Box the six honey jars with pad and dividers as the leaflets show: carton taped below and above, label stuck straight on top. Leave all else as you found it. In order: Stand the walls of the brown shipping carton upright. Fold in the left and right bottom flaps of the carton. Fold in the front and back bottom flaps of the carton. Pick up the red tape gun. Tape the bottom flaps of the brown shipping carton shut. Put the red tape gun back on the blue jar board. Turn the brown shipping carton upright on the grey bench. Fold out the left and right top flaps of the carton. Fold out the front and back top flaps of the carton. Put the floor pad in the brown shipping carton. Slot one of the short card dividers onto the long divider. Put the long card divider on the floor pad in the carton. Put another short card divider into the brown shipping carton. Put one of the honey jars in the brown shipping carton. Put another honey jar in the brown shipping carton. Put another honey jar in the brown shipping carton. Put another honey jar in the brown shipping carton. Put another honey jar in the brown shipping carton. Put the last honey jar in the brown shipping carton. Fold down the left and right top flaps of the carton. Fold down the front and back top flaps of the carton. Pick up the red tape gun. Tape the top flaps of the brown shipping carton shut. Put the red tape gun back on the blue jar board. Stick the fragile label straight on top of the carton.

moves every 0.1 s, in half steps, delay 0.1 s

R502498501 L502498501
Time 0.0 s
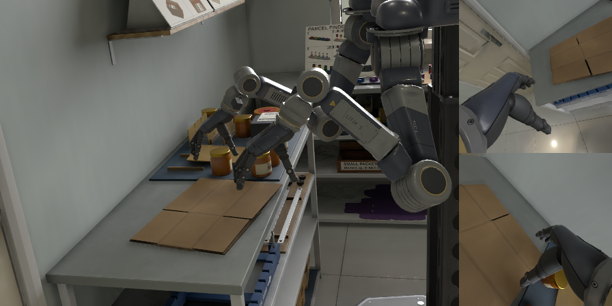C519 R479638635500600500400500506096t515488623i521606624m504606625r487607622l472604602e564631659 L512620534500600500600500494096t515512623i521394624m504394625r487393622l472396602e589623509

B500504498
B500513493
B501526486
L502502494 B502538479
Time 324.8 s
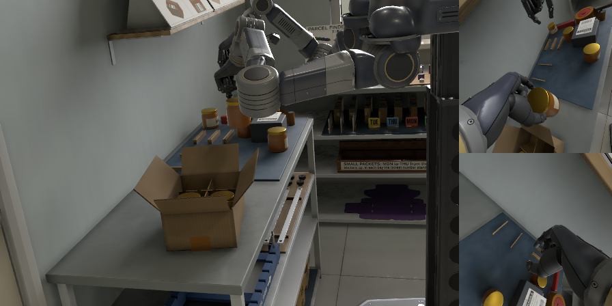C519 R497592710500600500401500514022t515521624i515573625m506544574r490540566l478539559e576595724 L498600636500600501556501417038t515488625i515416626m506455563r490458556l478459551e513573539

L449496397498496499500e528516424
L451498398498494499500e530516431
L451496398500494500500e534512433
L449496397500494500500e535510439
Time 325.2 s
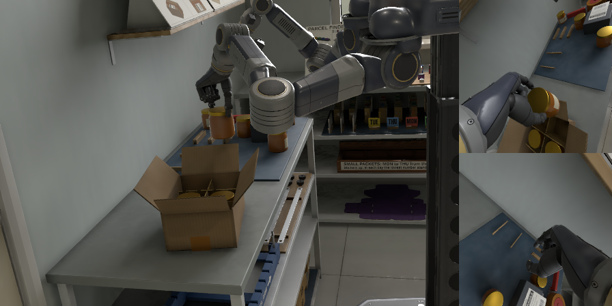C519 R497592710500600500401500515022t515521624i515573625m506544574r490540566l478539559e576595724 L486600614500600500559500420038t515488625i515416626m506455563r490458556l478459551e520576521

L449496397500494500500e533514452
L451498398500494500500e532512457
L451498398500494500500e529506462
L451500398497494501500e526508469
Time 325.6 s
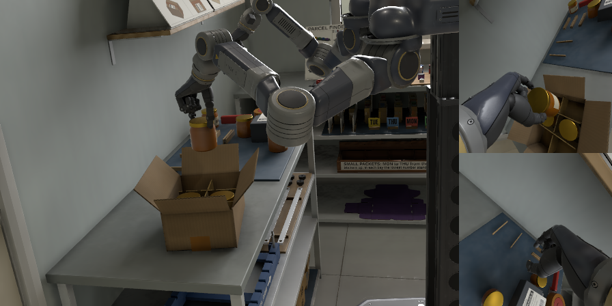C519 R497592710500600500401500515022t515521624i515573625m506544574r490540566l478539559e576595724 L474601592500600501563501422038t515488625i515416626m506455563r490458556l478459551e527579509

L451506401497494501500e524510475
L457526410500496500500e524518480
L463548424500496500500e522528486
L472562445e517532492
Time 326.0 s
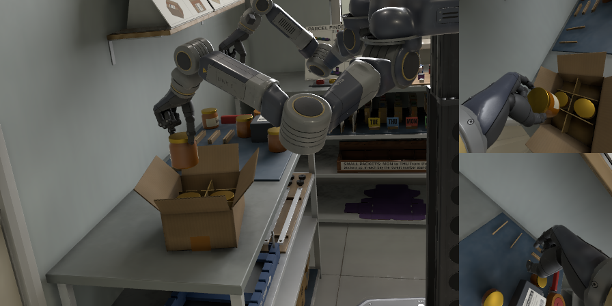C519 R497592710500600500401500515022t515521624i515573625m506544574r490540566l478539559e576595724 L463604570500600501566500425038t515488625i515416626m506455563r490458556l478459551e533582503

L488566472e513534499
L500566490e513536502
L501564498e512534503
L502548501
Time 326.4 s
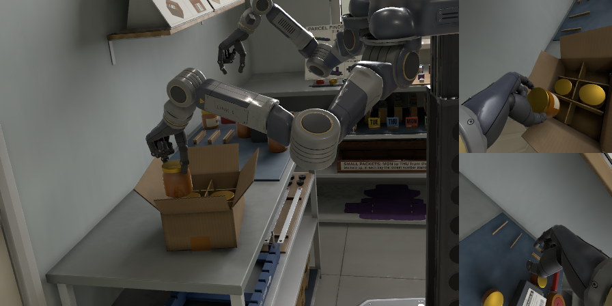C519 R497592710500600500401500515022t515521624i515573625m506544574r490540566l478539559e576595724 L458619562501600500567500426038t515488625i515416626m506455563r490458556l478459551e537590502

L503518499
hold
hold
hold
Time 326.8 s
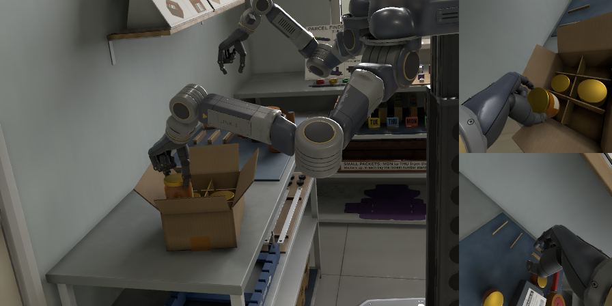C519 R497592710500600500401500515022t515521624i515573625m506544574r490540566l478539559e576595724 L458626562500600500567500426038t515488625i515416626m506455563r490458556l478459551e538594502

hold
hold
L503500499502500497500
L504504501505500493500
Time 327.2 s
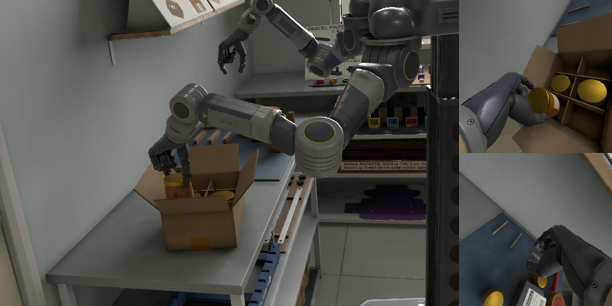C519 R497592710500600500401500515022t515521624i515573625m506544574r490540566l478539559e576595724 L458626562500600500567500426038t515488625i515416626m506455563r490458556l478459551e538594502

L504506501
L502504501
L503506499
L503506499
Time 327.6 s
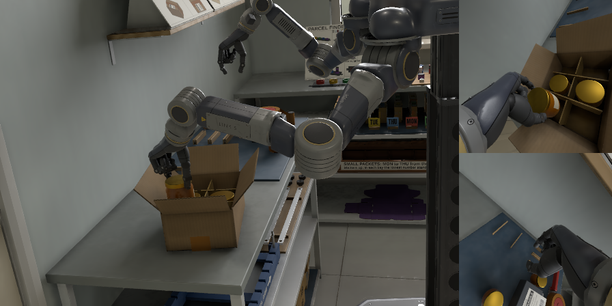C519 R497592710500600500401500515022t515521624i515573625m506544574r490540566l478539559e576595724 L459627562503600502567499426038t515488625i515416626m506455563r490458556l478459551e538594503

L503506499
L503504499
L503504499
L503504499
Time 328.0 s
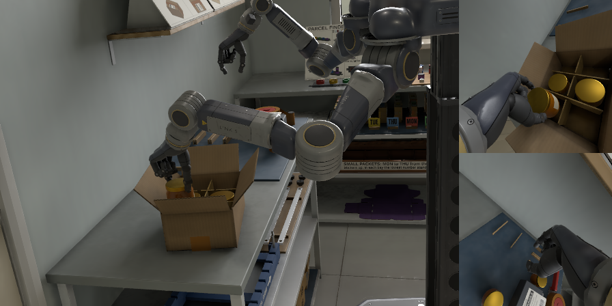C519 R497592710500600500401500515022t515521624i515573625m506544574r490540566l478539559e576595724 L459630562503600502567499426038t515488625i515416626m506455563r490458556l478459551e538596503

L503502499
hold
hold
L503516499
